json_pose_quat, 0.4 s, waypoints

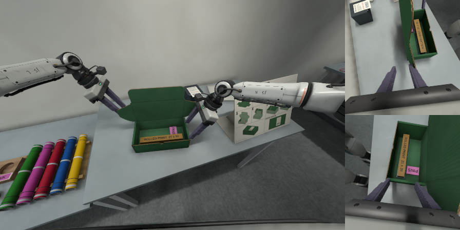R 495 -103 92, -3 42 -91, 100 8 0, 87. L 579 245 162, 4 -40 -92, -100 -8 -1, 46. Base. Camera 147 -3 573, 68 -2 -73, -3 -100 0
{"right": {"position": [0.495, -0.103, 0.092], "rotation": [0.158, -0.662, -0.718, -0.146], "gripper": 0.087}, "left": {"position": [0.579, 0.245, 0.162], "rotation": [0.136, 0.720, -0.663, 0.153], "gripper": 0.046}, "base": [0.000, 0.000, 0.000]}

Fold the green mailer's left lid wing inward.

{"right": {"position": [0.495, -0.103, 0.080], "rotation": [0.151, -0.664, -0.719, -0.142]}, "left": {"position": [0.552, 0.202, 0.157], "rotation": [0.202, 0.701, -0.648, 0.218]}, "base": [0.000, 0.000, -0.001]}
